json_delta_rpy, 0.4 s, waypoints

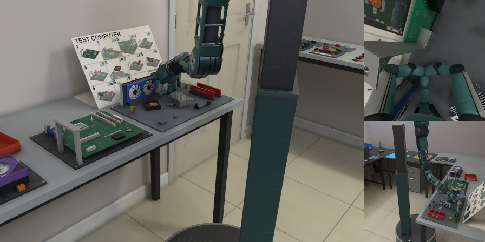R 358 -366 8, 34 -24 -91, -74 53 -41, 0, tips 0 -8 137, 8 4 138, -8 4 138. Base. Camera -83 1042 579, 21 -88 -43, -97 -25 2

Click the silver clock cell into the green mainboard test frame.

{"arm": {"position": {"x": -1.3, "y": 0.6, "z": -5.7}, "rotation": {"roll": 1.3, "pitch": 1.5, "yaw": 0.0}, "thumb": {"thumb_x": 0.0, "thumb_y": 3.0, "thumb_z": -2.0}, "index": {"index_x": -3.9, "index_y": -1.9, "index_z": -3.4}, "middle": {"middle_x": 3.9, "middle_y": -1.9, "middle_z": -3.4}}}
